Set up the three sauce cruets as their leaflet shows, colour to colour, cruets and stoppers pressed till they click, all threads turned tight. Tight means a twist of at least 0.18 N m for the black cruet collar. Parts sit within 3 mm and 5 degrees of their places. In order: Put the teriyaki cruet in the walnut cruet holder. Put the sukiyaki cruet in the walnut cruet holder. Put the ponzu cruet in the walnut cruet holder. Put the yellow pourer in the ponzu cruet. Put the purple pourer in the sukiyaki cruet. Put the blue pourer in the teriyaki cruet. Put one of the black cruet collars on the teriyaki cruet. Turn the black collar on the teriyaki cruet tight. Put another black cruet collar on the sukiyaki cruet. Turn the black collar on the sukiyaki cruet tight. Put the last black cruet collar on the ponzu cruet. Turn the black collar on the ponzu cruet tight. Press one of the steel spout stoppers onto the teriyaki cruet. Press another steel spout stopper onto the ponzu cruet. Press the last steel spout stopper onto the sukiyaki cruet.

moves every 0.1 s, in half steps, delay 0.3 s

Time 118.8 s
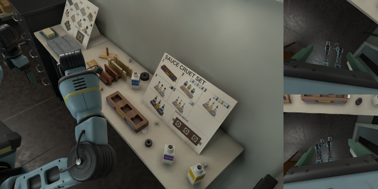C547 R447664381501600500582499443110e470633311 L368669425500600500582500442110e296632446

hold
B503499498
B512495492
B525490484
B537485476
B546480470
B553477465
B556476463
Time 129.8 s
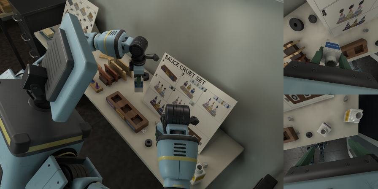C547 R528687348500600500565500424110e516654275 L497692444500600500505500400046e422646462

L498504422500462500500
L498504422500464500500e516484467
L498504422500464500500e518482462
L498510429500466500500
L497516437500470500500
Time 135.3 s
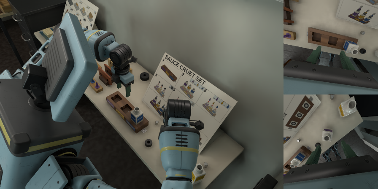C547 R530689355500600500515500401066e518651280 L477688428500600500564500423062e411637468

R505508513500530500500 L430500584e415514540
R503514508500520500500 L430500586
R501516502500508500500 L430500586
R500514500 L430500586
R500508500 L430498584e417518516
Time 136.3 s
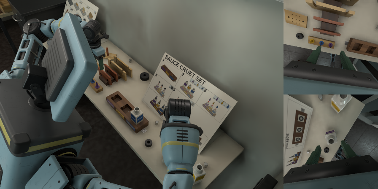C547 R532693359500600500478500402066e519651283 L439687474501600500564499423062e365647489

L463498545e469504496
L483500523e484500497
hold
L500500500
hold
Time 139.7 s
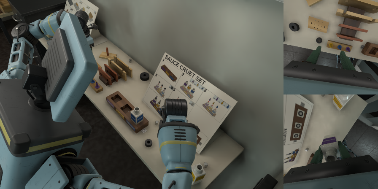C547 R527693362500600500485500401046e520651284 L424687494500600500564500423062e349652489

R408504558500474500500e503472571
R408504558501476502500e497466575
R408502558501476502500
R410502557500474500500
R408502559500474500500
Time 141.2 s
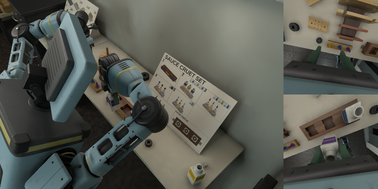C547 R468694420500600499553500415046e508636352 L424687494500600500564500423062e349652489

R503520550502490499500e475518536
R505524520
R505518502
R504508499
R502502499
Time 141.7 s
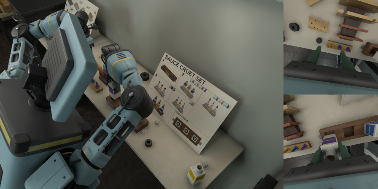C547 R467698441500600500564500423046e498642369 L423687494500600500564500423062e349653489

hold
hold
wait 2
R501518502
R499536503
R499542503500498500500
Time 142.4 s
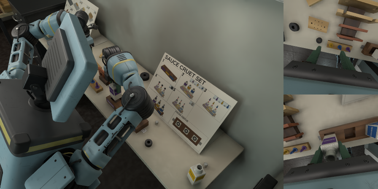C547 R467700441500600500564500423046e498643370 L424687494500600500564500423062e349653489

R501534502
R500522500
hold
hold
R500512500
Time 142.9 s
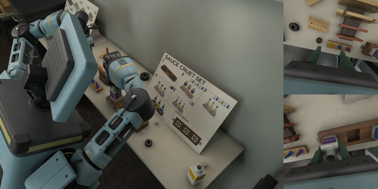C547 R467709441500600500565500424046e499648371 L424687494500600500564500423062e349653489

R500524500
R500530500
R500526500
R499526498
hold
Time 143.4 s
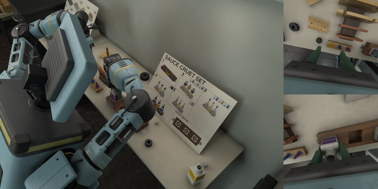C547 R467712441500600500565500424046e499649371 L424687494500600500564500423062e349653489

R499514498
R499504498
R499496498
R499492498
R499490498
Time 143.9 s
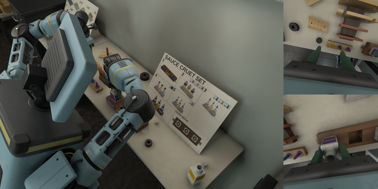C547 R467712441501600500565500424046e499650371 L424687494500600500564500423062e349653489

hold
hold
R499492498500500500516
hold
hold
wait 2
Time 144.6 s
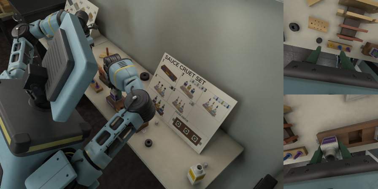C547 R467711441501600500565500424057e500649371 L424687494500600500564500423062e349653489

hold
hold
R500474500
R500444500e490468495
R502416495e490456489
R510408486e495456480
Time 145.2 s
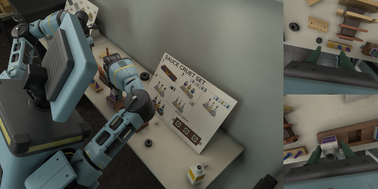C547 R467711441501600500565500424062e500649371 L424687494500600500564500423062e349653489

R534424463500504500500e519462457
R555456439500506500500e543474436
R567480424498508501500
R572494420498508501504
R572500420500508500500
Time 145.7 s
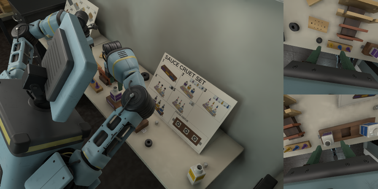C547 R471691437501600500564500423062e500639365 L423687494500600500564500423062e349653489

R574502419500508500500e549504409
R573502417498508501500e540502408
R571500418498508501500
R572500420500508500500
R572502420500508500500
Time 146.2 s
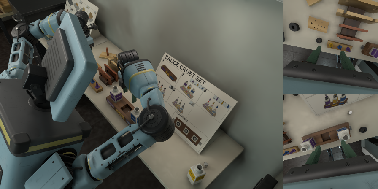C547 R490689416500600501558500418066e514638342 L424687494500600500564500423062e349652489

R572502420498508501500e517514414
R574502419497508499500
R570500423499508498500
R572500420500508500500
R572500420500506500500e498520422
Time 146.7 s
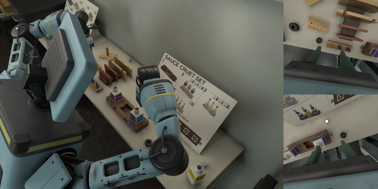C547 R509689394500600500552500414066e522642317 L424687494500600500564500423062e349653489

R572502420500508500500e493518426
R572500420500508500500
R572500420499508498500
R574500419499508498500
R572502422500508500500
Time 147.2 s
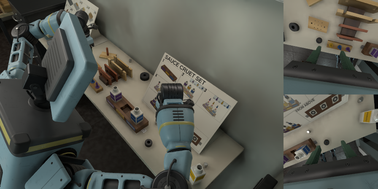C547 R528689372500600501545501411066e522648295 L424687494500600500564500423062e349652489

R572502422500508500500e487516456
R570502423497508499500e487512462
R564510429499506498500e489514468
R552520442500506500500
R532526465
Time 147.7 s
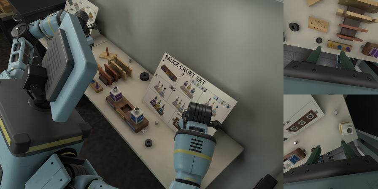C547 R548690350500600501539501408066e519655280 L424687494500600500564500423062e349653489

R511526488
R502518499
R501510502
hold
hold
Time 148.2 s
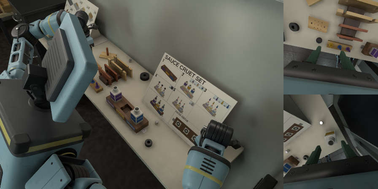C547 R559695337500600500535500406066e517659274 L424687494500600500564500423062e349653489

hold
R498522501
R497546499500498500500
R499560498
R500562500500498500500
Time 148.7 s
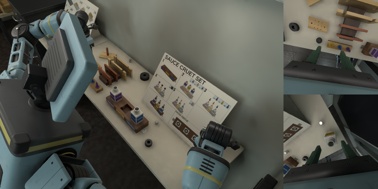C547 R559696337500600500535500406066e517659274 L424687494500600500564500423062e349653489

R500556500500498500500
R499546498500498500500
R500526500
hold
hold
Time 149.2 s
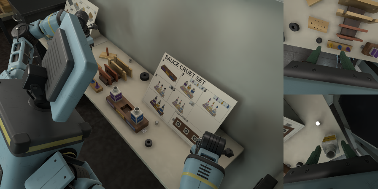C547 R559712337500600500537500407066e517664272 L424687494500600500564500423062e349653489

R500498500500498500467
hold
R500500500
hold
hold
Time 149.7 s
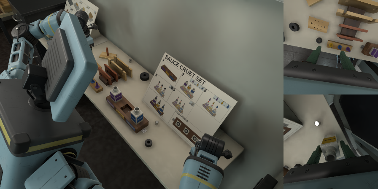C547 R559714337500600500538500407053e517665272 L424687494500600500564500423062e349653489

hold
R500474500
R500444500e499480504
R500414500e498470505
R496398501
R484396514500498500500
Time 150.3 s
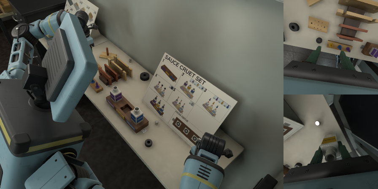C547 R559710337500600500538500407046e517665272 L424687494500600500564500423062e349653489

R471410531500496500500
R451442555500494500500
R435470574500494500500e509470537
R428486580498492501500e507468540
R426488581500492500500
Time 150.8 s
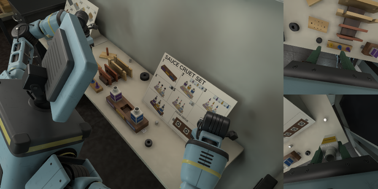C547 R554685341500600500539500408046e518656277 L424687494500600500564500423062e349653489

R425490581500492500500
R425490581500490500500
R426490581501490502500
R428490580501492502500e502468567
R428490580500492500500e498466573
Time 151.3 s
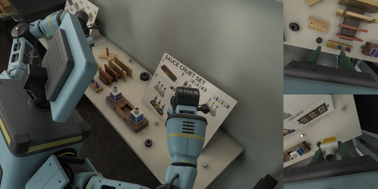C547 R535682364501600500546499411046e520649289 L424687494500600500564500423062e349653489

R426488581500492500500e495468576
R425490583500492500500e492472581
R427490583500492500500e487474583
R427490583500490500500e481476585
R426488581500490500500e476478584
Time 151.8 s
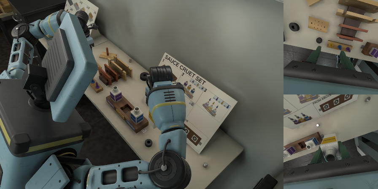C547 R515679386500600499553499415046e521640308 L424687494500600500564500423062e349653489

R426488581503492501500e471480586
R426492581503492501500e466484586
R428496580500492500500e461488588
R433508576500492500500e461494581
R448544558500494500500
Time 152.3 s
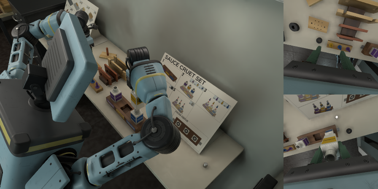C547 R495677408500600500560500420046e516634332 L424687494500600500564500423062e349653489

R469578534
R490594514
R499590504
R502566499e511524502
R499538498
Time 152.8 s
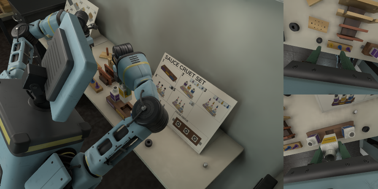C547 R482688424500600499564499423046e508636351 L424687494500600500564500423062e349652489

R499518498
R500510500
hold
R500500500
hold
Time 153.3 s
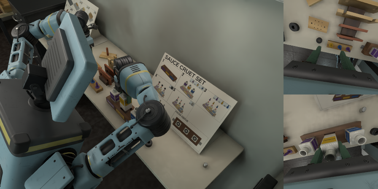C547 R482701424500600500564500423046e511642352 L424687494500600500564500423062e349652489

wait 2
R498514501500498500500
R498530501500496500500
R498536501
R500532500
R500518500
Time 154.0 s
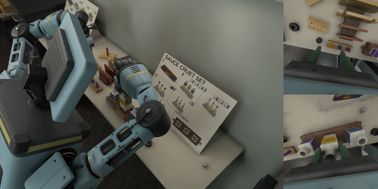C547 R482702424500600500564500423046e511643352 L424687494500600500564500423062e349652489

hold
hold
hold
R500500500
R500506500
R500518500
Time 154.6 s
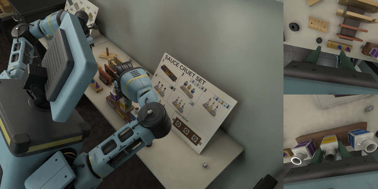C547 R481709424500600500565500424046e512646353 L424687494500600500564500423062e349652489

R500526500
R500528500
R500528500
hold
R500520500
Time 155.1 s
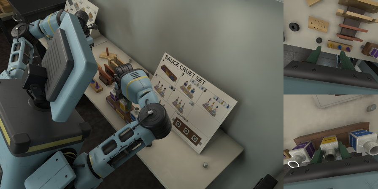C547 R482712424500600500565500424046e513648354 L424687494500600500564500423062e349652489

R500508500
R498500501
R498494501
R498490501
Re497492499
hold
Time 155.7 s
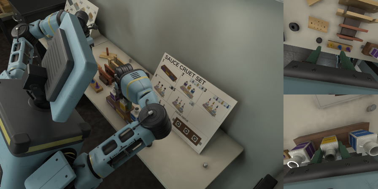C547 R482712424501600500565500424046e513648354 L424687494500600500564500423062e349653489

hold
R498492501500500500516
hold
R499496498
hold
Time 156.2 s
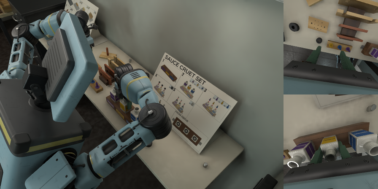C547 R482712424501600500565500424046e513647353 L424687494500600500564500423062e349653489

hold
hold
hold
R500476500 L495516493
R499450498 L490534484500500500470
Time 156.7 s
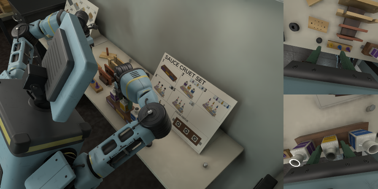C547 R481711424501600500565500424062e513647353 L424687494500600500564500423062e349653489

R501424497 L483558476
R507412491500498500500e492460482 L482574472
R526422470e503462461 L483574474
R545446448e519478440 L486560477
R561472432e531494426 L493542486
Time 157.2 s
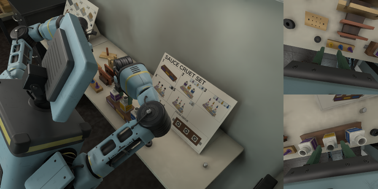C547 R482698423500600500565500424062e512643352 L421696490500600500564500423034e346656489

R567490426e534504416 L498526494
R567500426e531510417 L500514500
R567500426e527514414
R567498426e522516418 L500502500
R569498425e518518418
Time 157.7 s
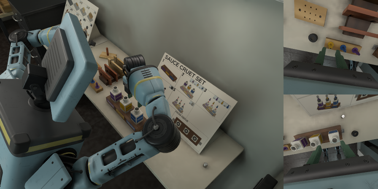C547 R496688408500600500565500424062e517638336 L419709486500600500564500423032e342661489

R569498425e512520420
R567498426500500500500e508520419
R565498426e503520425
R561498432e500520434
R551500446e499518449
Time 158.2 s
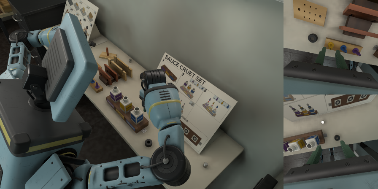C547 R514688387500600500565500424062e522643313 L419710486500600500564500423032e342662489

R536498462e498510463
R517500481
hold
hold
R500500500
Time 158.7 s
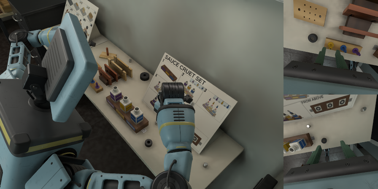C547 R527687372500600500565500424062e522647297 L419709486500600500564500423032e342661489

L500502500
L503522503
L504544505
L501552504
L501546502
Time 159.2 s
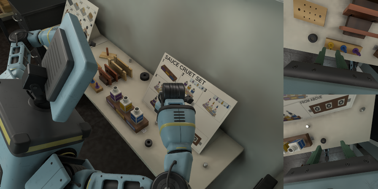C547 R528688372500600500565500424062e522648296 L419710487500600500564500423032e342662489

L500528500
hold
hold
L500498500500500500468
hold
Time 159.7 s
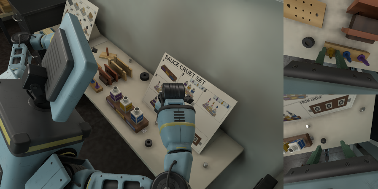C547 R527687372500600500565500424062e522648296 L419720487500600500564500423032e342665490

L500500500
hold
hold
hold
L500474500e499486498
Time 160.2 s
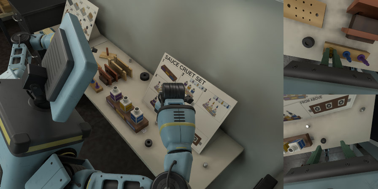C547 R527687372500600500565500424062e522648296 L419720487500600500564500423011e342665490

L501446497e501476497
L509424488
L518416473
L535434448
L550458425e561462504
L557474414e568458502
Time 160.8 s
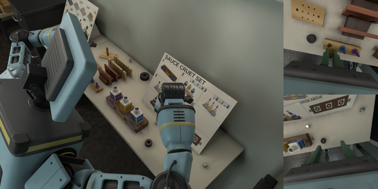C547 R527687372500600500565500424062e522647296 L420708485500600500564500423011e343661489

L556474413
L556476413
L558476412
L556476413e585460481
L558474412e584458475
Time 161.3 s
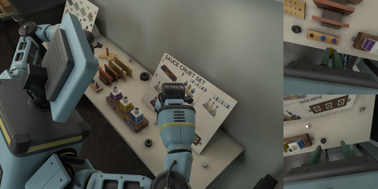C547 R527688372500600500565500424062e522648296 L433697464500600501564501423011e359651490

L561476415e588462467
L568476421e591468462
L576476431e590472456
L585476439
L590478449
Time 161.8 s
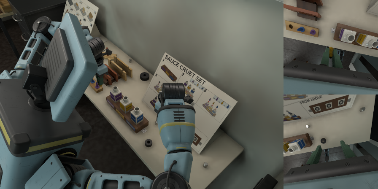C547 R527688372500600500565500424062e522648296 L449691441499600500564501423011e382640484

L593478457
L587488463
L575498472e559498452
L545512484
L516520497
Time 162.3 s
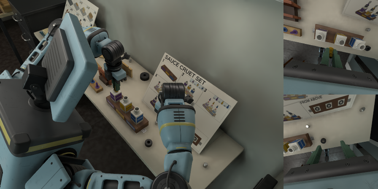C547 R528688372500600500565500424062e522648296 L473685426499600500564500423011e407636470

L501518502
L499510503
R500500500
hold
hold
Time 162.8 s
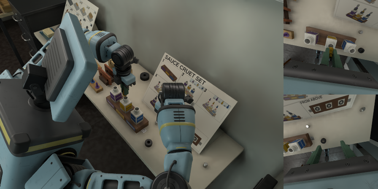C547 R527687372500600500565500424062e522648296 L481688423500600500564500423011e415637464

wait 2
L503516501
L503530501
L503536501
L500532500
L500520500
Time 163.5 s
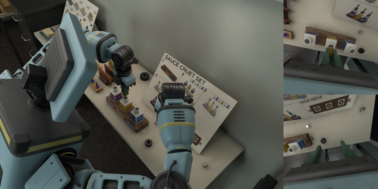C547 R527687372500600500565500424062e522648296 L481689423500600500564500423011e416638464

hold
hold
hold
L500502500500500500519
hold
